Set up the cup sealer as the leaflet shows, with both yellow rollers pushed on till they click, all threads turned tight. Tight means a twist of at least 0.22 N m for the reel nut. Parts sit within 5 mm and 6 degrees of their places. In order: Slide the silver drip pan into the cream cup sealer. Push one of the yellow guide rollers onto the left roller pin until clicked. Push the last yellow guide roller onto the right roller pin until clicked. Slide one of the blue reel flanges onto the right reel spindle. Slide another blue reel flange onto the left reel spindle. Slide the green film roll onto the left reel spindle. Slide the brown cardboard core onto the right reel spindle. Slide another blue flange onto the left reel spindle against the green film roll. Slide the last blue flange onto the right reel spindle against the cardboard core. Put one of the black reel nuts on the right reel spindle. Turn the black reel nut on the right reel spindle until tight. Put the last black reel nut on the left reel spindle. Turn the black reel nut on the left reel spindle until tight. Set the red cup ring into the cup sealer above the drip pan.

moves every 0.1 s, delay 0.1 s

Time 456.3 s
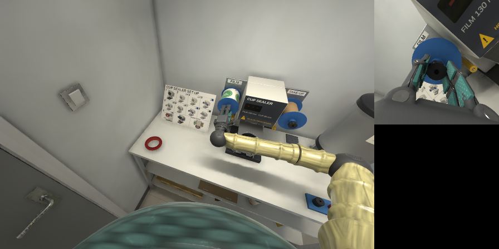C547 R559640408536500593532594487038e648625306

hold
R499499500500500499515
R499499500500500498500
R499500500499500494500e500501500
R500501500491500477500
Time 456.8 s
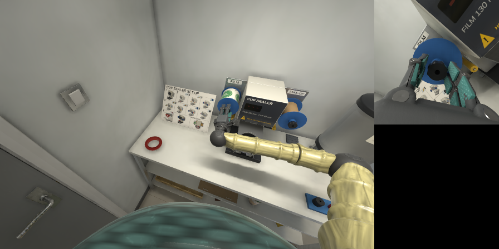C547 R559639408536500593534593487054e648625306

R500500500484500459500
R499499500481500451500
R499500500481500450500
R500499500481501450500
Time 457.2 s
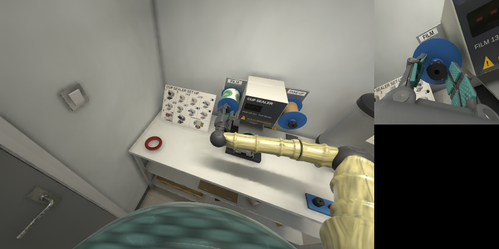C547 R559639408535499594580551470054e648612312

R500499500480501451500
R499500500480501451500
R498500500480500450500e494467514
R499499500480500449500
